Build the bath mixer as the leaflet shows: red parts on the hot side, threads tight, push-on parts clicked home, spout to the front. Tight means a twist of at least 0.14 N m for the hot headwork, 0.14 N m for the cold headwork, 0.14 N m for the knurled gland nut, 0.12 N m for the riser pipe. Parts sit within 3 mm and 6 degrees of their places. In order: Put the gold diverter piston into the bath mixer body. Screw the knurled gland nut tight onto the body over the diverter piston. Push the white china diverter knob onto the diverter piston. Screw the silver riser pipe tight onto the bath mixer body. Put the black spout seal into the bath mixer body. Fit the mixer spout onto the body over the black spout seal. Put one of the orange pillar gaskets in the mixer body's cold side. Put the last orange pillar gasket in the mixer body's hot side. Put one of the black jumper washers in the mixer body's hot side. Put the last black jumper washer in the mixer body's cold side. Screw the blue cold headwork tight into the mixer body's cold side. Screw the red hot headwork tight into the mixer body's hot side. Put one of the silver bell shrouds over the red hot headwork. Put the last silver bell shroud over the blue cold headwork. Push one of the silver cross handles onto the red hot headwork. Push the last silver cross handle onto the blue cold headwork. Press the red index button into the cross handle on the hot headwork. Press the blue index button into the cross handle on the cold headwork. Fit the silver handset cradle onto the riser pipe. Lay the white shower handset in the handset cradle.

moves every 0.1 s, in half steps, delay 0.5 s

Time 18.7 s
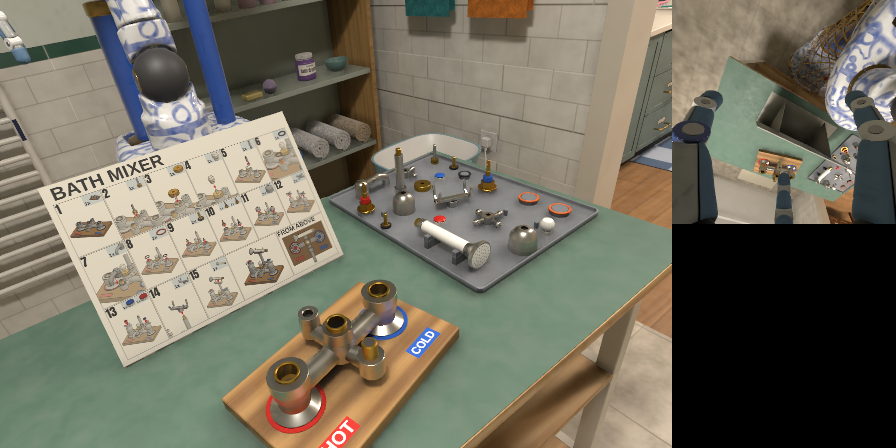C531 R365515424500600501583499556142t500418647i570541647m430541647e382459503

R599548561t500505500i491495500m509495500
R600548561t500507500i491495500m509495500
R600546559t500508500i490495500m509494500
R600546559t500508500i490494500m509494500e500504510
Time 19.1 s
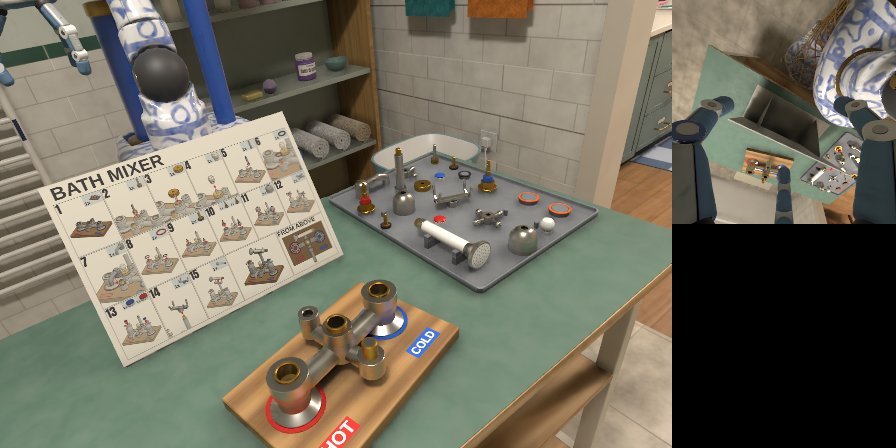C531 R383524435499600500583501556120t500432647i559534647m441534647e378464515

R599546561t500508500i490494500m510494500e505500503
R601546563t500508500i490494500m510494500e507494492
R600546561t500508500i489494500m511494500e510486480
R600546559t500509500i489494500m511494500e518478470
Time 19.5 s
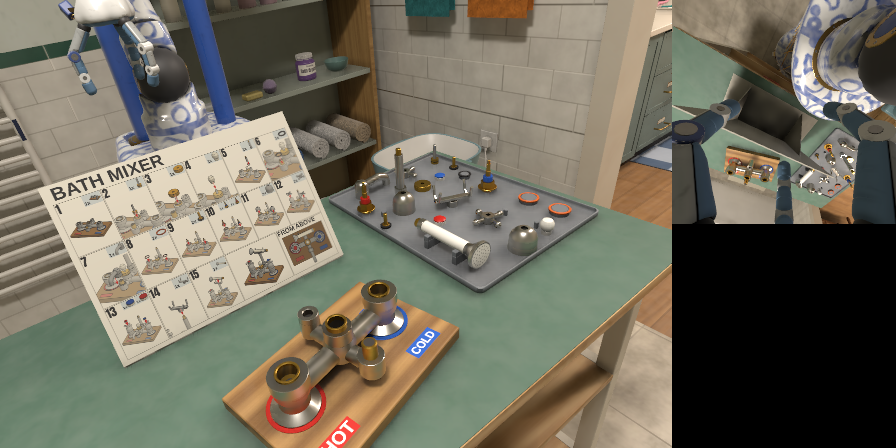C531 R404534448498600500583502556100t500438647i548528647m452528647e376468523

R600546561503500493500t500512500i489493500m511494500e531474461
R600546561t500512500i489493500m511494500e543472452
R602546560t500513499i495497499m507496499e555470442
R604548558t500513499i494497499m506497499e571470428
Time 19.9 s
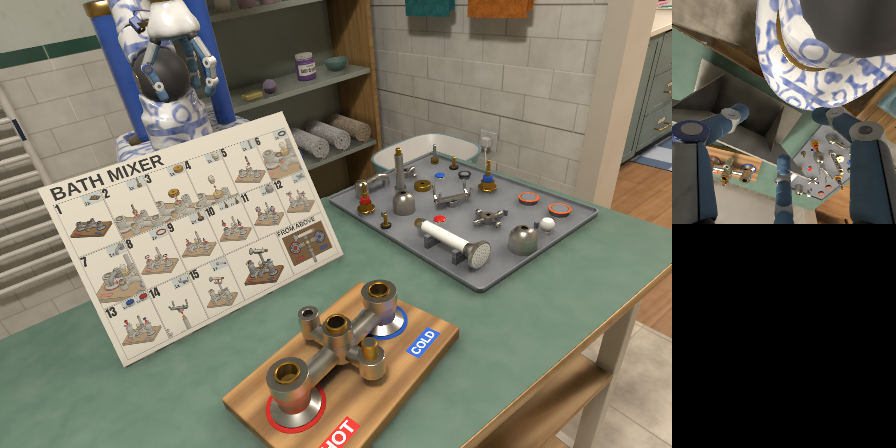C531 R426544461498600500583502556076t500449647i537521647m463521647e377468523

R604546556t500513500m504498500
R604546556t500502500i496497499m504497499
R606546556504498497500t500510496i483490493m517490493
R609546553t500504500i499500500m501499500
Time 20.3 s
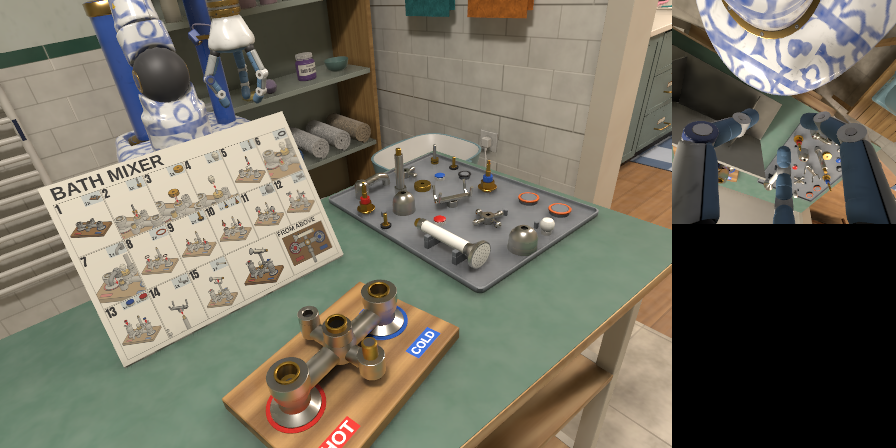C531 R447554473498600499583502556048t500461647i524514647m475514647e384462515

R611546552503500495500t500508498i494497497m507496497
R609548551t500513495i488493493m512493493
R610550549t500499501i505503502m495503502
R609548541
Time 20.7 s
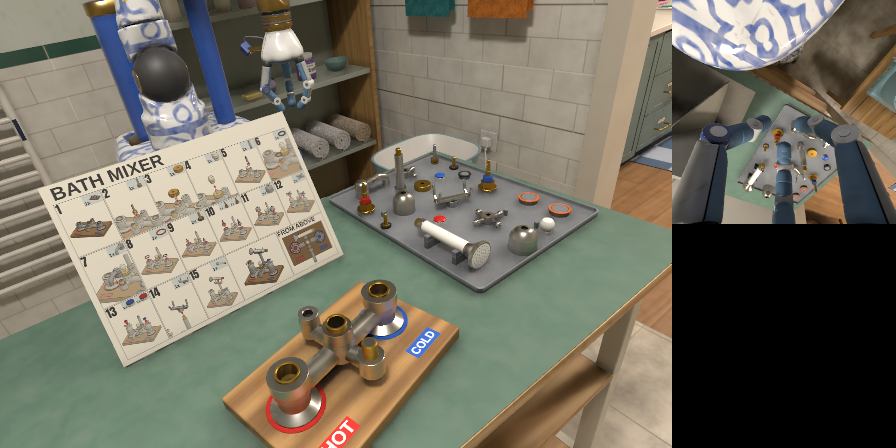C531 R468565485498600499583502556030t500475647i519511646m481511647e403456495

R610548538
R612548536
R613548534
R613550532
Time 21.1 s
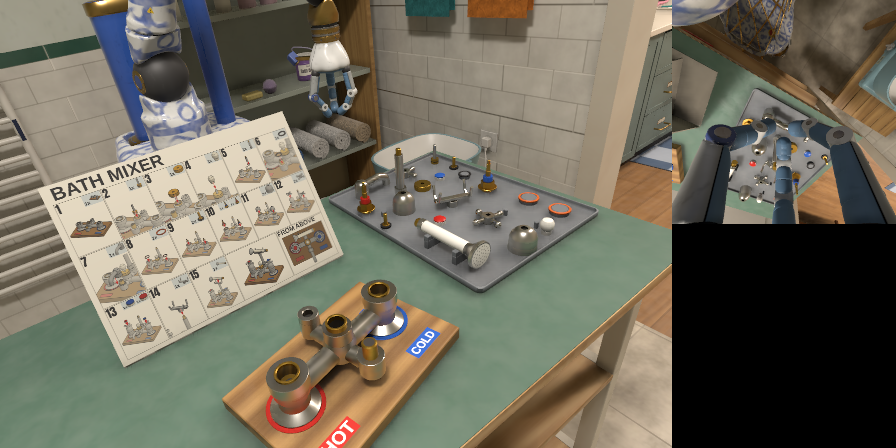C531 R491575495498600500583501556010t500484644i510506642m491505643e432464470

R610550530
R606550529
R595548525
R571548518
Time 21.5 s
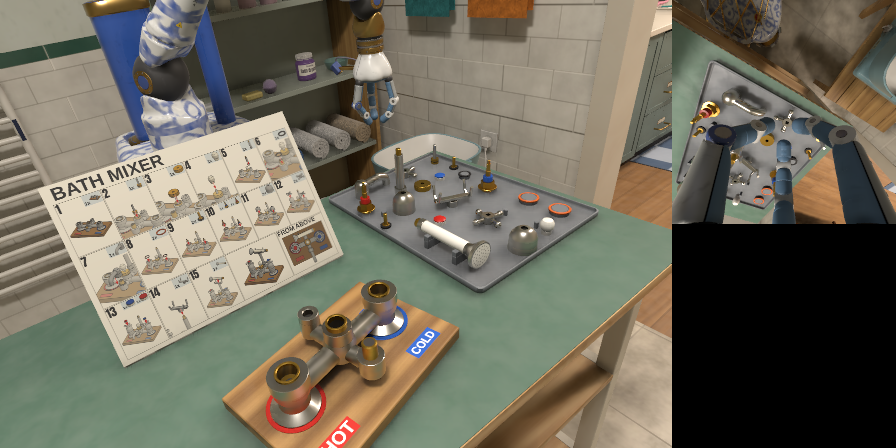C531 R515585504498600500583501556024t500479646i517510646m483510646e456480470

R543542511
R519524504
R506508501
hold
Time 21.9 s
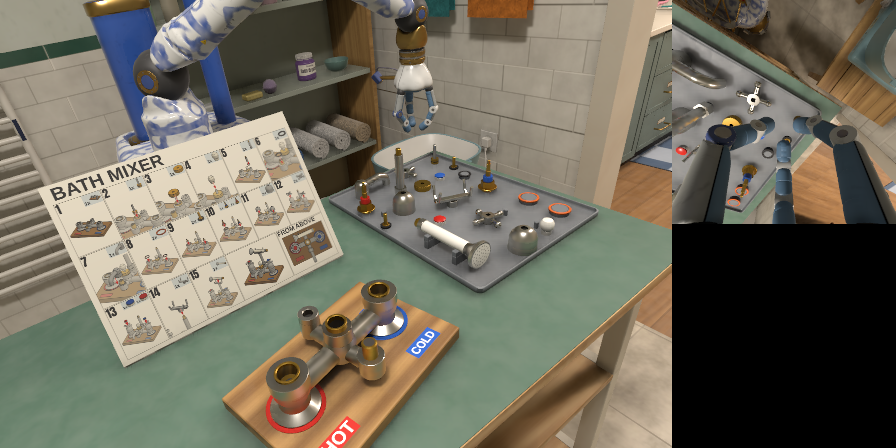C531 R538595510498600500583501556025t500479646i518510646m482510646e473499477

hold
R499518494
R498534490
R498538492
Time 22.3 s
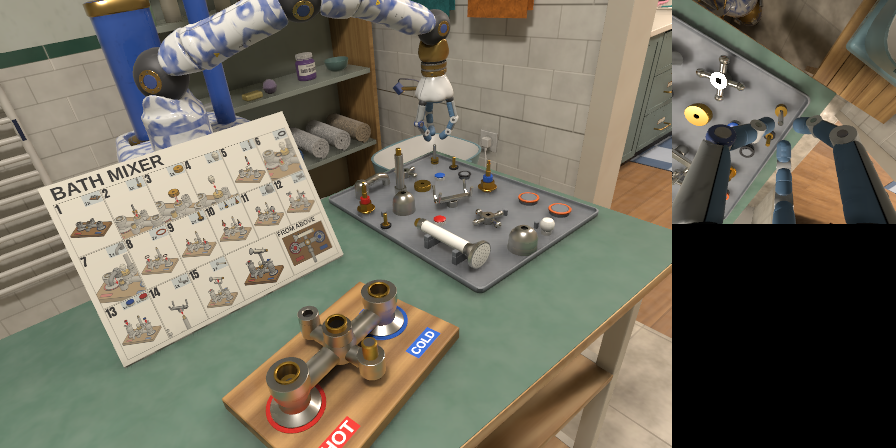C531 R549603513499600500583501556025t500479646i518510646m482510646e479513483

R499530496
R500518500
hold
hold
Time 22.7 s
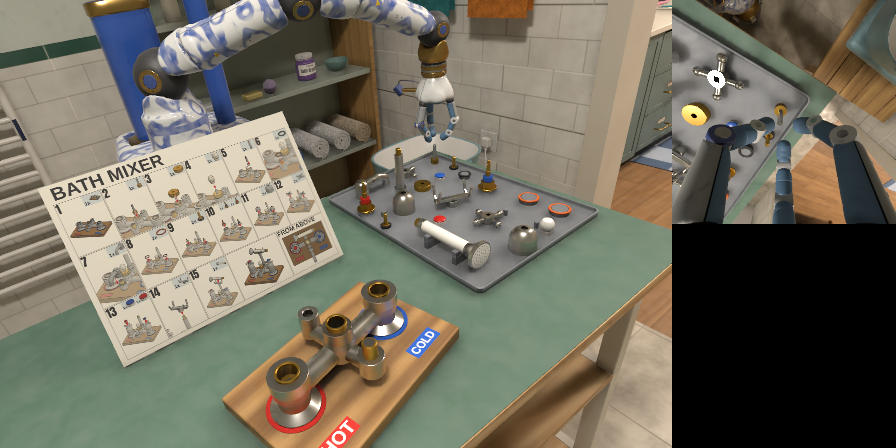C531 R549605513500600500583500556025t500479646i518510646m482510646e480513483

Rt500503500i499499500m502499500
Rt500505500i497498500m504498500
hold
Rt500505500i497498500m504498500
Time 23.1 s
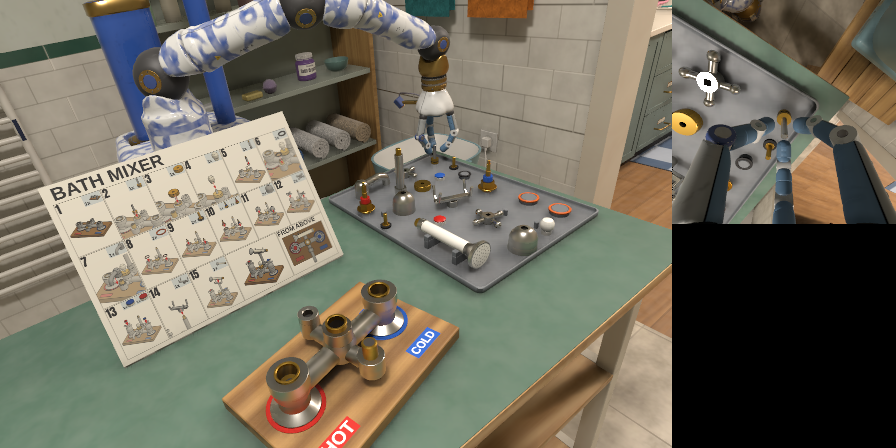C531 R549612512500600500583500556025t500479646i518510646m482510646e481516483

Rt500505500i497498500m504498500
Rt500505500i497498500m504498500
Rt500505500i497498500m504497500
Rt500505500i496498500m504497500
Rt500505500i496498500m504497500
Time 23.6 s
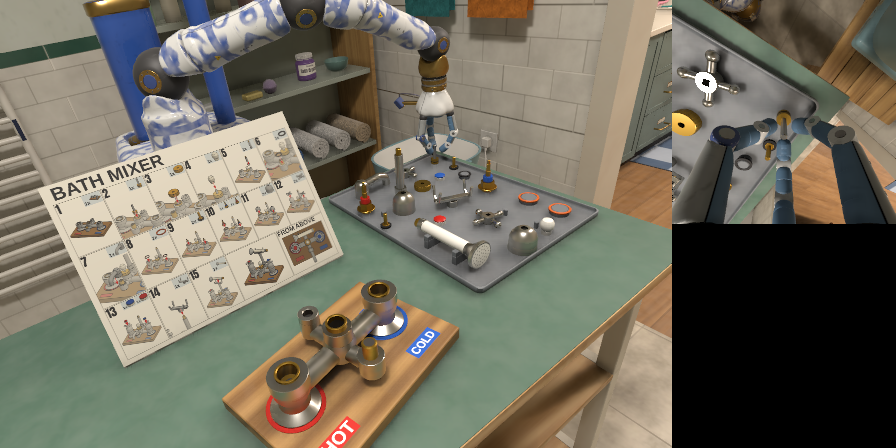C531 R549612512500600500583500556019t500483646i516509646m485509647e481516483

Rt500505500i496498500m505498500
Rt500502499i498499499m503499498
Rt500505497i494496496m507496495
Rt500505496i493495495m507495494
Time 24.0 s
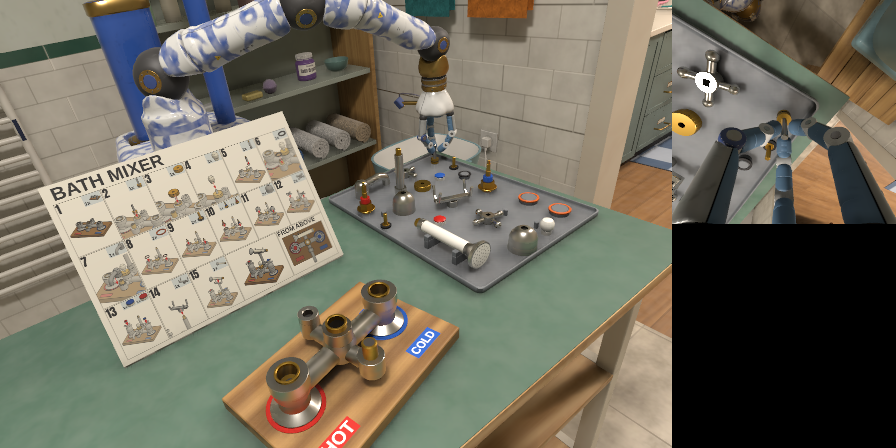C531 R549612512500600500583500556010t500489647i512507646m489506647e481516483

Ri493496496m507496496
R498496500
R498484500
R500470500i494496497
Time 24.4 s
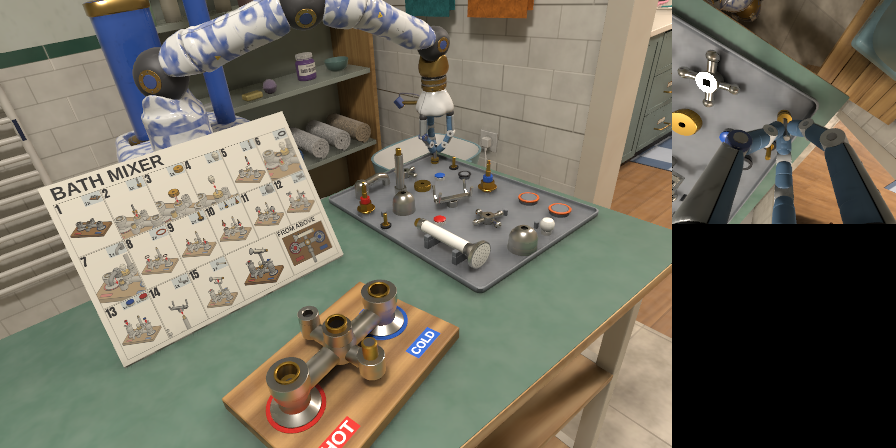C531 R549611512500600500583500556005t500492648i511507647m491505648e481516483

R500464500
R500468500
R500480498
hold
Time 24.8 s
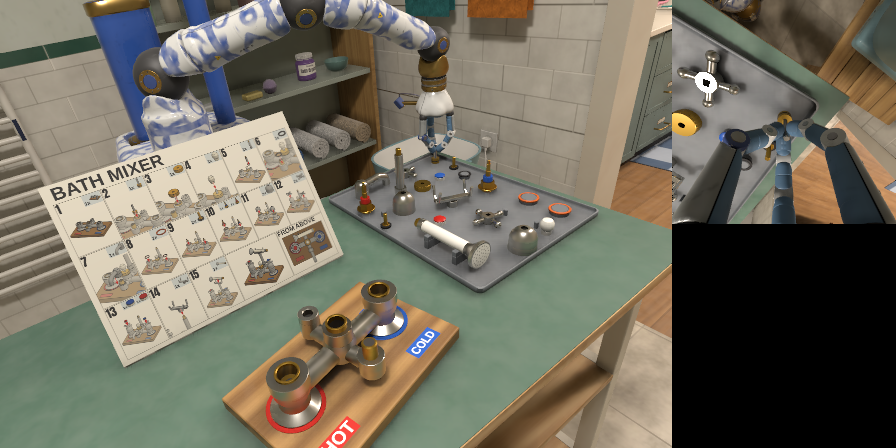C531 R549611512500600500583500556004t500492646i510506646m492504646e481516483

R500498500
hold
R498496498
R492486479
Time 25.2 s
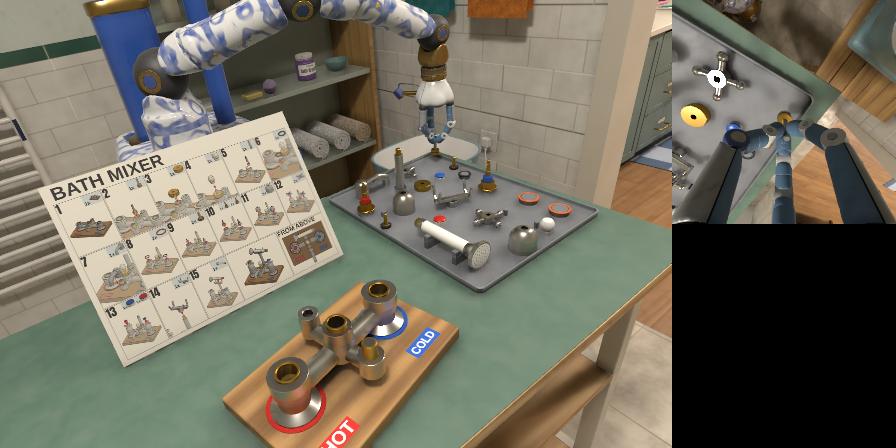C531 R549605512500600500583500556004t500492646i510506646m492504646e479512482

R483474457
R472470426
R462474404
R457480392
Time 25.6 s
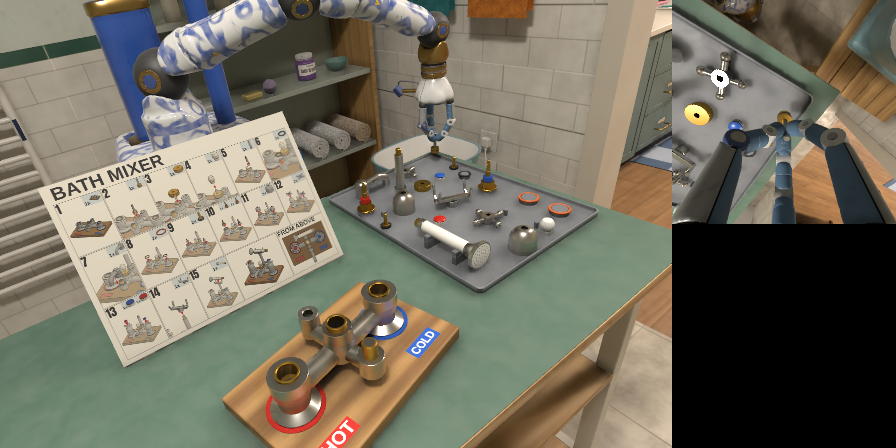C531 R549604512500600500583500556004t500492646i510506646m492504646e479512482

R457484391e458464425
R459484390e454470428
R456484389502500502500
R457484391
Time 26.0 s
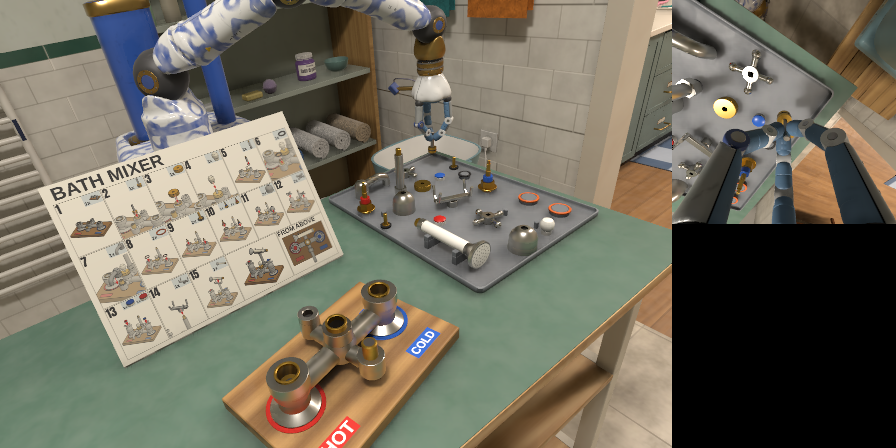C531 R544599500501600500583499556004t500492646i510506646m492504646e476505475

R457486391500500500500
R457486391
R459484392
R459484392
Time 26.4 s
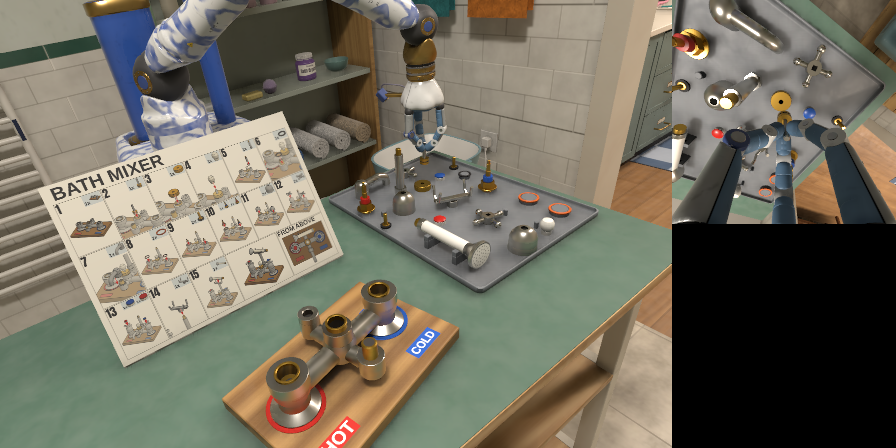C531 R535595476501600501583499556004t500492646i511506646m492504646e466496460

R457486391
R457486391502500500500
R457484391
R457484391t500504498i493496496m506497497
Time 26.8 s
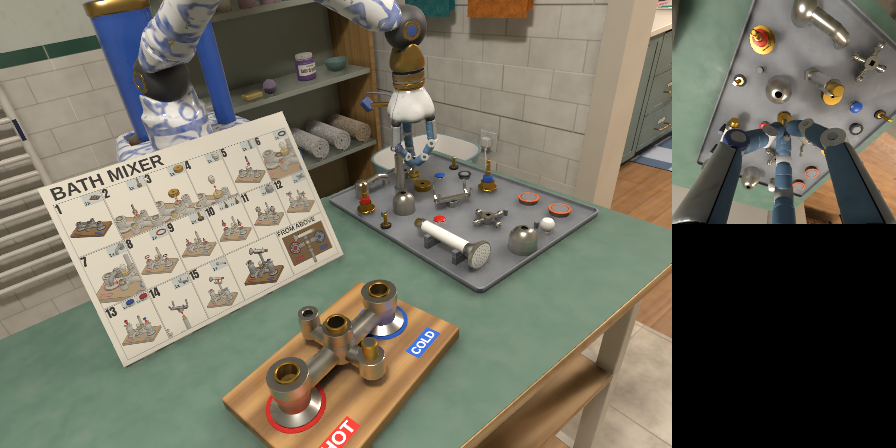C531 R525592453501600501582498557004t500492646i511506646m492504646e455490448

R457486392
R457486391
R457486391
R457486392e470524461
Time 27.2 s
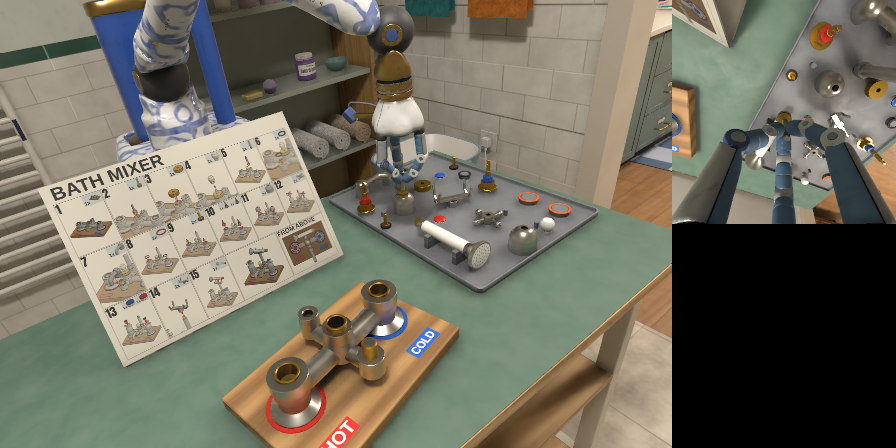C531 R516589429502600503582497557004t500492646i511506646m492504646e445489438

R457486392500500500500
R457486391
R457484391
R457486391
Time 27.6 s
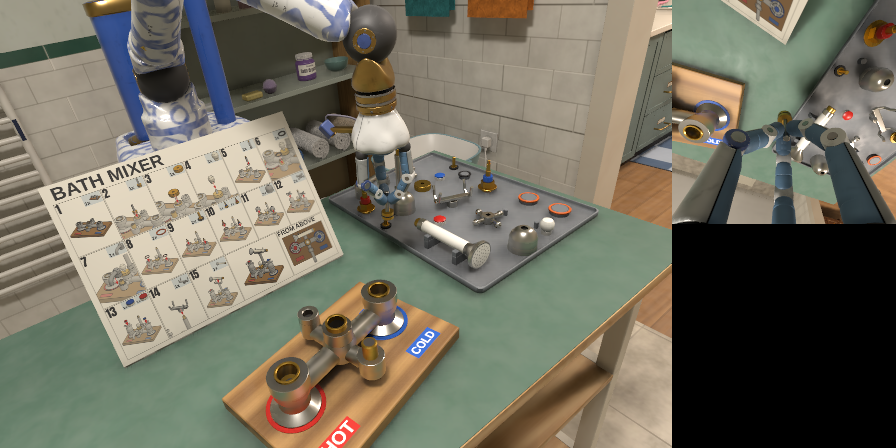C531 R506586405502600503582497557004t500492646i510506646m492504646e437490430

R457488392
R459490392500502500500
R462496398
R473516428
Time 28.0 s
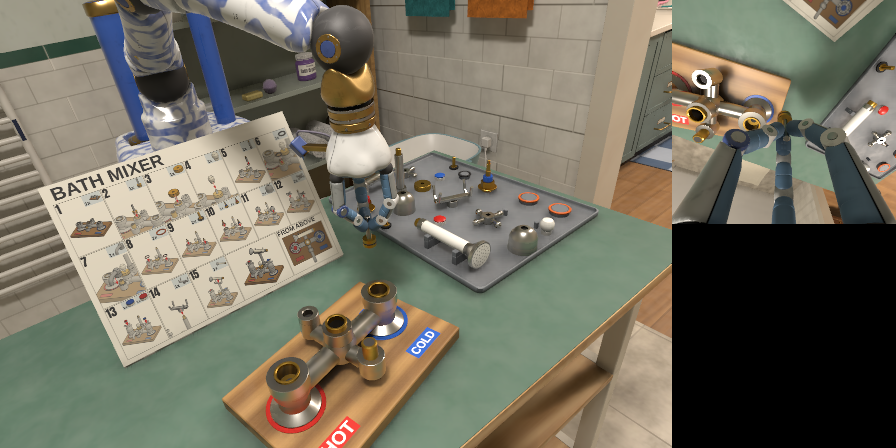C531 R497583382502600504582496557004t500492646i510506646m492504646e431496422

R484530462
R495520485
R499506496
Ri492497496
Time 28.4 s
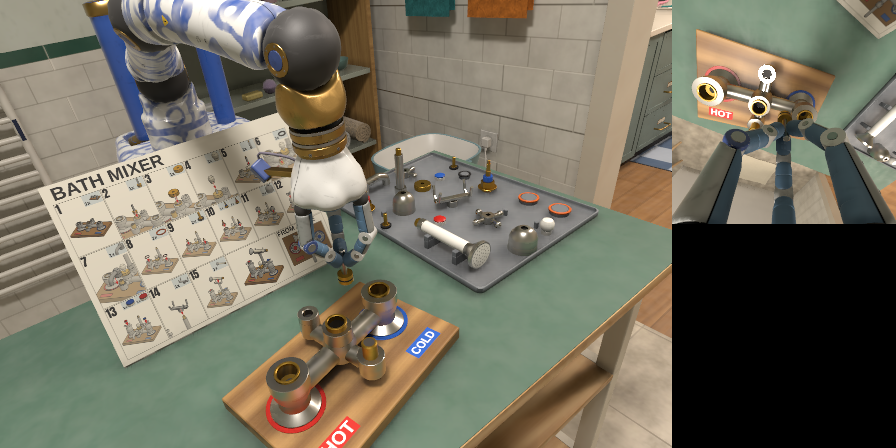C531 R488580358502600505583495556004t500492646i510506646m492504646e431508416

hold
hold
R500504502497498496500
R497512507495498495500
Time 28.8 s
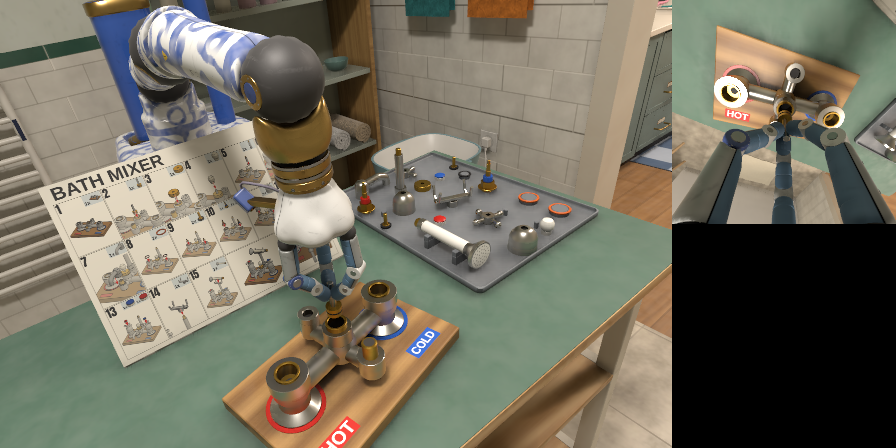C531 R484584351502600505583496556004t500492646i510505646m492504646e435520413

R495514505
R498516502
R502518500
R500514500
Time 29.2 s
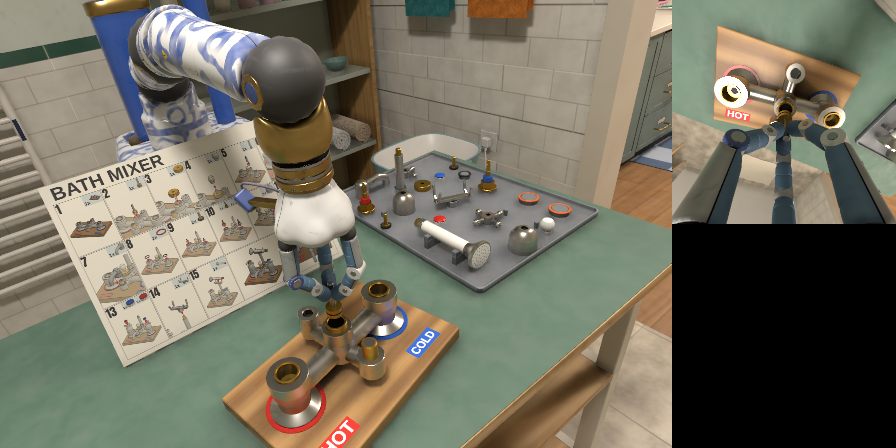C531 R485585351502600504583496556004t500492646i510506646m491504647e435519413

R500512500
R500514500
R500516500
R498516500
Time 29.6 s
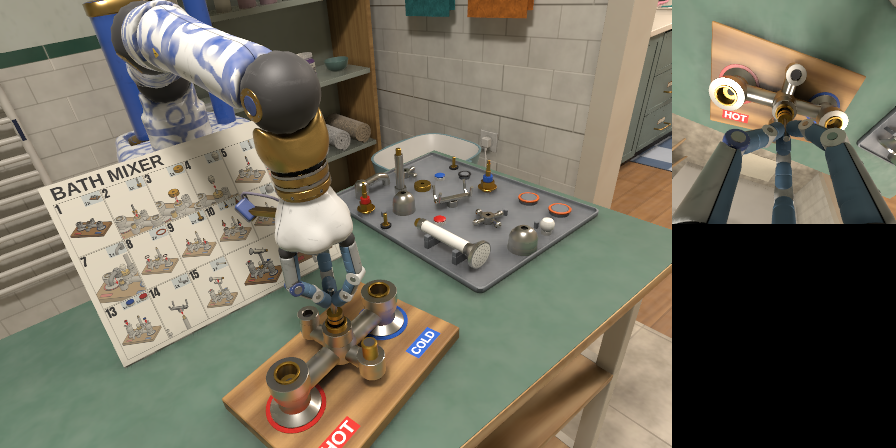C531 R484588351504600502582496557004t500492646i510506646m491504647e430515413

R500516500
R500516500
R500514500m507498496
R498508500
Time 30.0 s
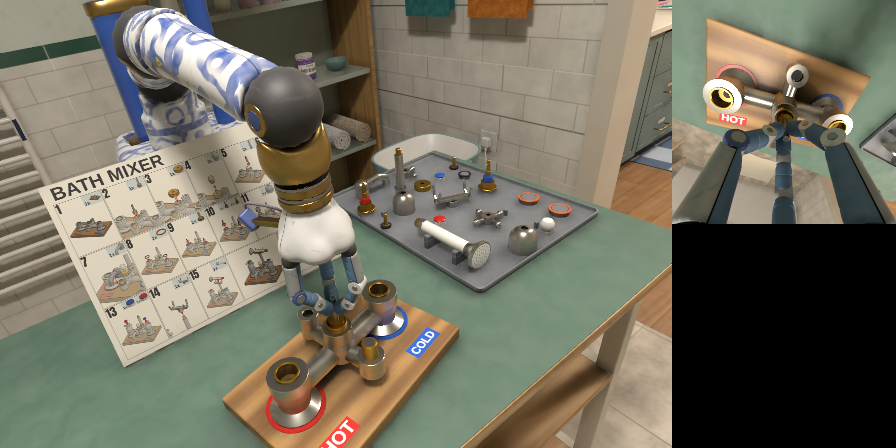C531 R484592351504600502582496557004t500492646i510506646m491504647e431517412

hold
R500502500
hold
hold
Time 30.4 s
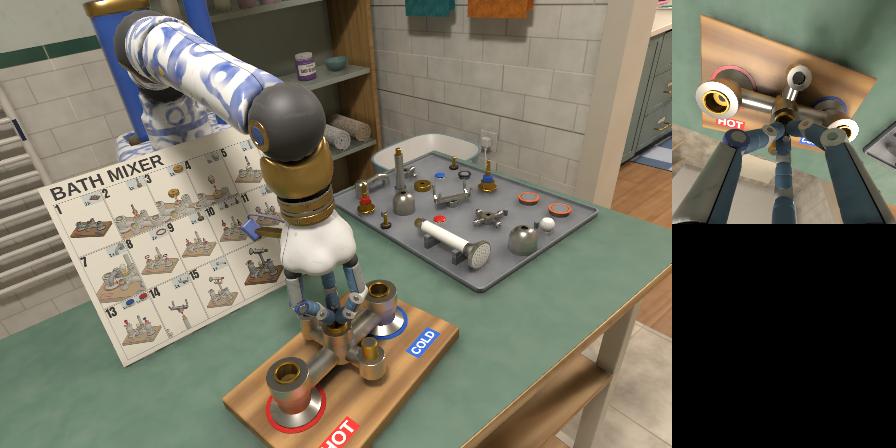C531 R484595351504600502582496557004t500492646i510506646m491504647e431518412

Rt500502499i496498498m504499498
Rt500499500i499500500m501500500
Ri501500500m499500500
Rt500498500i501501500m498501500
Rt500498500i502501500
Rt500497500i502502500m497502500
Rt500490500i508505500m493505500
Rt500488500i509505500m491506500
Ri506503500
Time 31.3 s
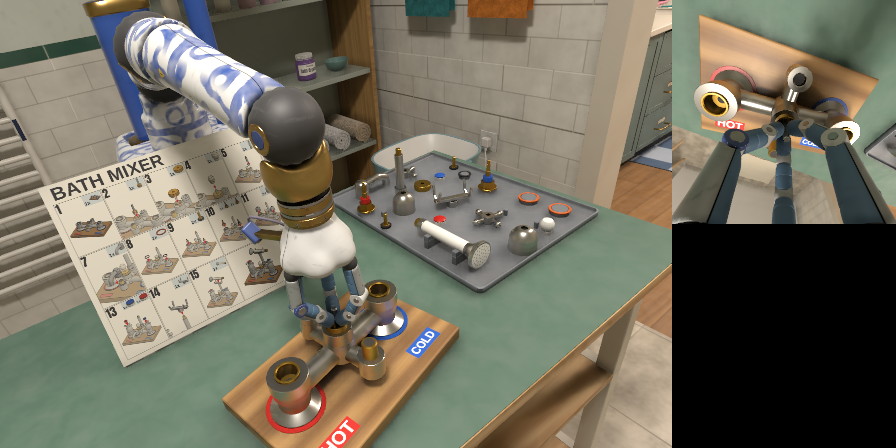C531 R484596351504600502582495557006t500491646i511506646m490505646e430518412

hold
hold
hold
R501486504t500494500i505503500m495503500
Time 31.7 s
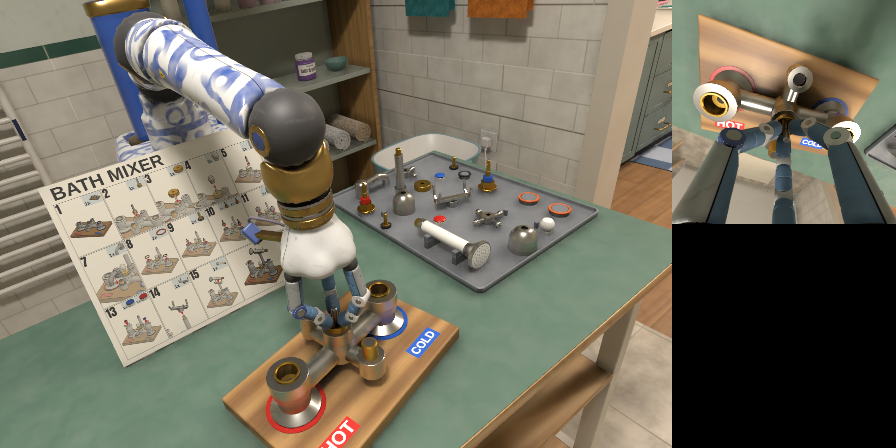C531 R484596351504600502582496557013t500487646i514508646m488507646e430518412

R504460507500498500500t500488500i510506500m490506500
R512444530500490500500t500488500i511506500m489506500
R526442564500480500500
R536454593498472500500e483426526
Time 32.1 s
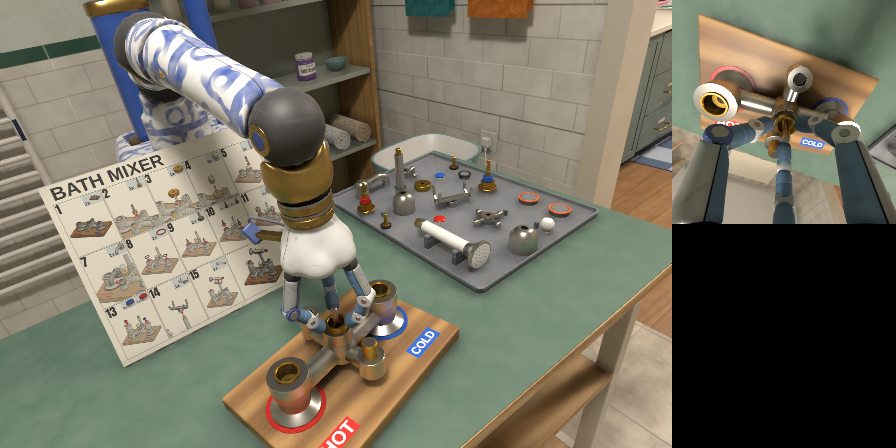C531 R484596351504600502582496557030t500477646i520511646m480511646e430518412

R543470608498466500500e488434529
R544482613500464502500e498446529
R544490615500464502500e506454529
R544492615500464500500e510462531
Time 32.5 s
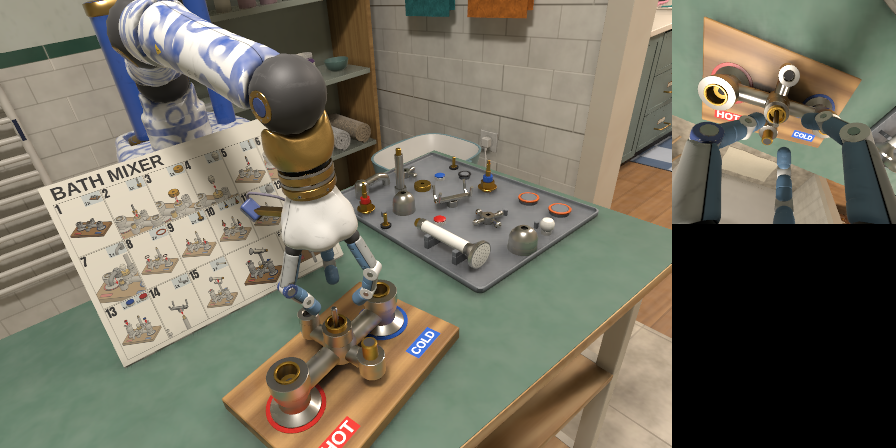C531 R486588356504600502579496561051t500466646i528516646m471517646e430513413

R546492615500464500500e514470530
R546492615500464500500
R544492613500466502500
R544492613500466502500
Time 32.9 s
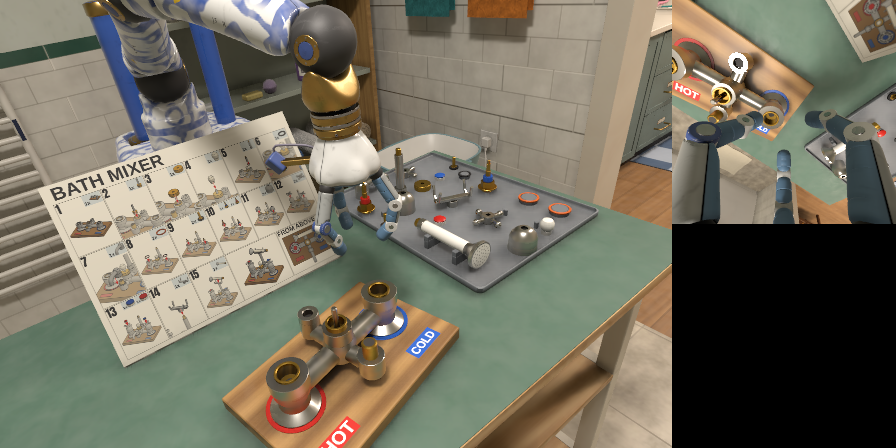C531 R495582379503600501562498579056t500464646i531518646m469518646e427498419

R544492611500464500500
R544494613500464500500
R544492613500464502500
R544492615500464502500
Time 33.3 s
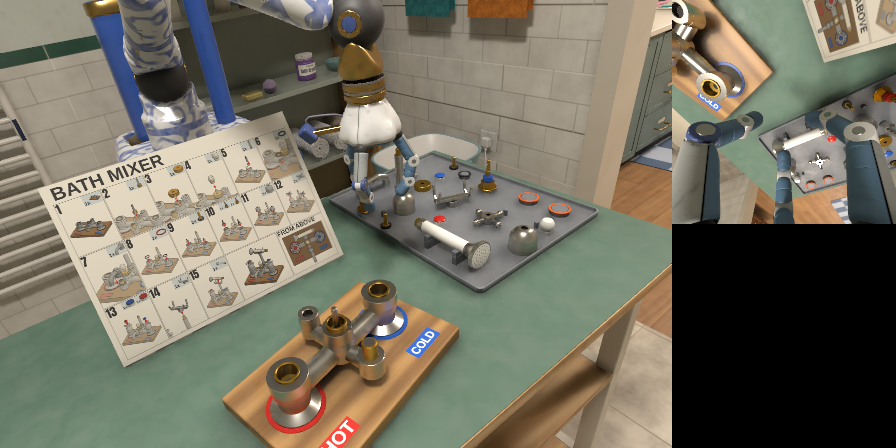C531 R505580404502600500539499592056t500464646i531518646m469518646e430490426

R544494611500466500500
R544492611500466500500
R544492613500464502500e550516533
R544502611500466502500e552524532
